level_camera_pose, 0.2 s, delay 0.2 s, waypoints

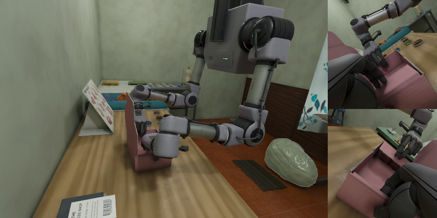R -93 426 849, 4 99 -13, 33 -13 -94, 4, tips 14 32 124, 21 51 123, 5 51 122, -12 43 56, -28 41 51. L -21 401 639, -14 91 40, 32 42 -85, 47, tips 15 -16 124, 23 -78 125, 5 -78 125, -11 -40 66, -27 -38 60. Base. Camera 1256, 2 31 95, 100 -6 0
R477607462504599487533487406004t500500500i500500500m500500500r500500500l500500500 L495600410486591540532542415047t500500500i500500500m500500500r500500500l500500500 B500500500

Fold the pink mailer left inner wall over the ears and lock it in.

R477607462504599487533486406000t505533485i499487493m500488493r500499500 L494603411492596526533527410046t500499500i500499500m500502500
